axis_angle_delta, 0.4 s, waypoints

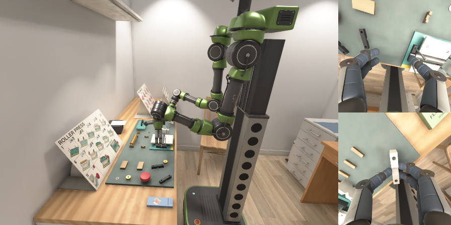R 392 -334 910, 1 -1 -100, -65 -76 0, 9, tips 0 -12 144, 12 14 146, -12 14 146. L 462 139 984, 0 -1 -100, 16 -99 1, 64, tips 0 40 146, 12 -40 147, -12 -41 147. Base. Camera 378 1008 1510, 2 -93 -37, -100 -4 3

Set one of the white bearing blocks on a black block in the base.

right position: 1.4 12.7 5.6; rotation: 0.01 0.00 1.00 20.2; gripper: 0.0; thumb: 0.0 1.0 -0.4; index: 0.0 -0.9 -0.3; middle: 0.0 -0.9 -0.3
left position: -2.8 9.7 -7.2; rotation: 0.08 0.03 1.00 6.2; gripper: 3.1; thumb: 0.0 -1.5 0.0; index: 0.0 1.5 0.0; middle: 0.0 1.8 0.0
base: 0.0 0.0 0.0
